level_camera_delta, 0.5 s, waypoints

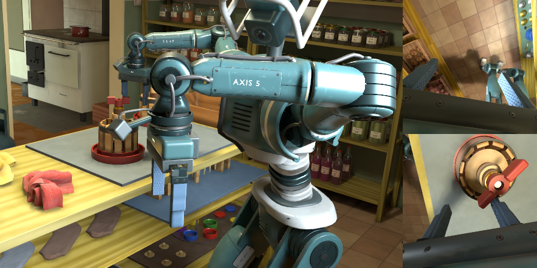R -213 425 1740, 0 100 0, -92 0 40, 70. L -36 346 739, 0 100 0, -31 0 95, 110. Base. Camera 1446, 2 29 96, 100 -6 0

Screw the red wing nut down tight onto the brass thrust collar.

R485502455500477499499 L500500500 B500500500
